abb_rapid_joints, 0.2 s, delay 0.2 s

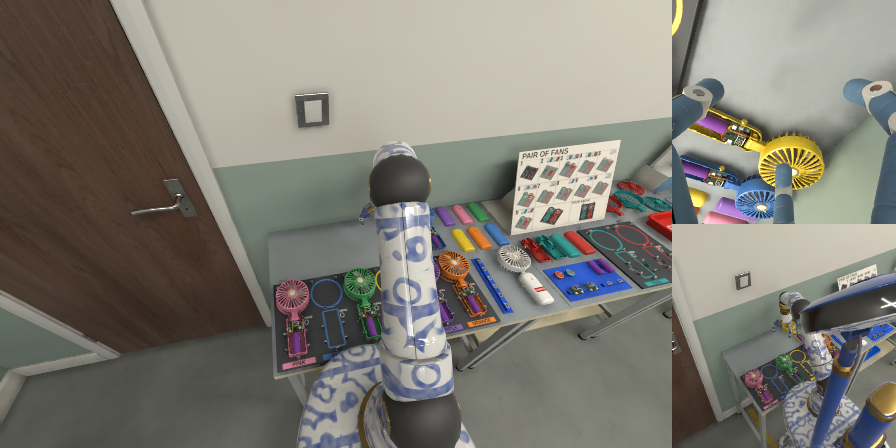R joints 4 44 -17 80 14 57 -25, 604 -143 81, -1 -1 -100, 100 1 -1, 107, tips 0 -62 146, 53 31 147, -53 30 146. Torso joints 503. Base. Camera 41 134 730, 67 -14 -73, -20 -98 0
MoveAbsJ [4.0,44.2,-17.4,79.8,13.9,57.5,-24.6], vmax, fine, tool0;
g_MoveTo 106.8;
Set_thumb [0.0,-61.7,146.3];
Set_index [52.9,30.8,146.7];
Set_middle [-53.1,30.4,146.5];
Set_torso [502.8];
Set_base [0.0,0.0,0.0];

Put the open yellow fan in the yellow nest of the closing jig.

MoveAbsJ [13.6,57.2,-16.6,54.7,14.2,68.7,-27.8], vmax, fine, tool0;
g_MoveTo 107.0;
Set_thumb [0.0,-61.9,146.3];
Set_index [53.0,30.2,146.6];
Set_middle [-52.8,30.8,146.4];
Set_base [0.0,0.1,0.0];
